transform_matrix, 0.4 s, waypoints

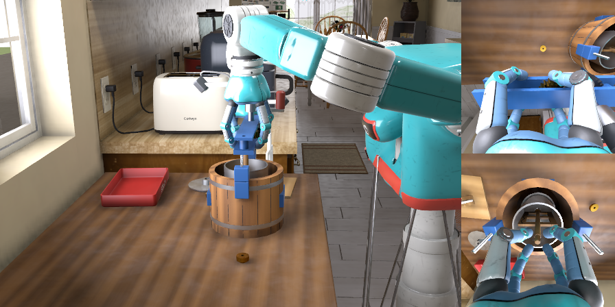R 438 -32 195, 0 0 -100, 79 62 0, 27, tips 0 -21 123, 20 0 123, 0 20 122, -21 0 122. L 436 197 271, 0 -3 -100, 61 -79 2, 46, tips 0 30 122, 30 0 122, 0 -30 122, -29 0 122. Base. Camera 455 1204 534, 1 -96 -28, -100 -1 -3
right matrix: -0.619 0.786 0.002 0.438 0.786 0.619 -0.003 -0.032 -0.003 0.000 -1.000 0.195; gripper: 0.027; thumb: 0.000 -0.021 0.123; index: 0.020 0.000 0.123; middle: 0.000 0.020 0.122; ring: -0.021 0.000 0.122
left matrix: 0.793 0.610 0.003 0.436 0.610 -0.792 -0.026 0.197 -0.014 0.022 -1.000 0.271; gripper: 0.046; thumb: 0.000 0.030 0.122; index: 0.030 0.000 0.122; middle: 0.000 -0.030 0.122; ring: -0.029 0.000 0.122
base: 0.000 0.000 0.000

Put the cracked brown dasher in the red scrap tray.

right matrix: -0.620 0.785 -0.002 0.437 0.785 0.620 -0.007 -0.033 -0.005 -0.006 -1.000 0.178; gripper: 0.012; thumb: 0.000 -0.011 0.121; index: 0.007 0.000 0.119; middle: 0.000 0.007 0.119; ring: -0.008 0.000 0.119
left matrix: 0.793 0.610 0.001 0.435 0.609 -0.792 -0.028 0.197 -0.017 0.023 -1.000 0.274; gripper: 0.033; thumb: 0.000 -0.001 0.105; index: -0.013 -0.001 0.092; middle: 0.002 0.013 0.092; ring: 0.014 -0.001 0.092
base: 0.000 0.000 -0.001
